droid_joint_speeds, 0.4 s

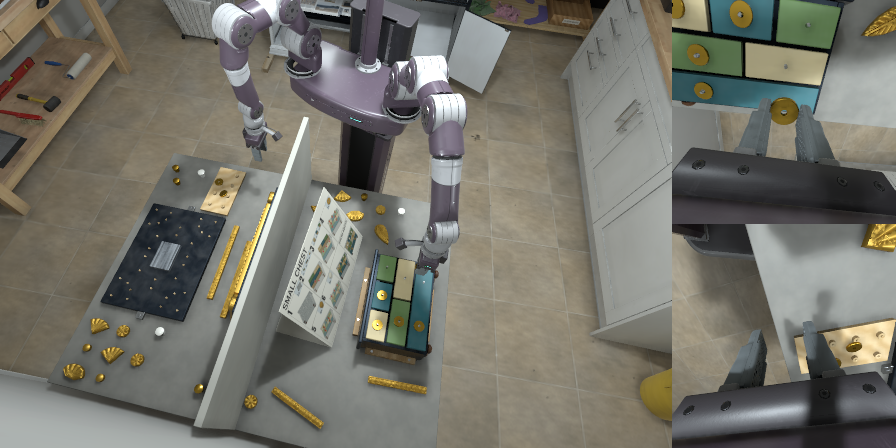R joints 12 28 48 111 -1 -7 64, 300 -236 150, 1 0 -100, 96 27 1, 43. L joints 36 46 23 69 0 42 68, 450 468 230, -1 -1 -100, -97 -25 1, 30. Torso joints 927. Base. Camera 971 444 1255, -44 -22 -87, -50 86 3

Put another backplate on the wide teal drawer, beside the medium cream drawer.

[0.00, 0.00, 0.00, 0.00, 0.00, 0.00, 0.00, 0.55, 0.11, 0.38, -0.02, -0.27, 0.01, -0.09, -0.01, 0.72, 0.000, 0.000, 0.000, 0.000]
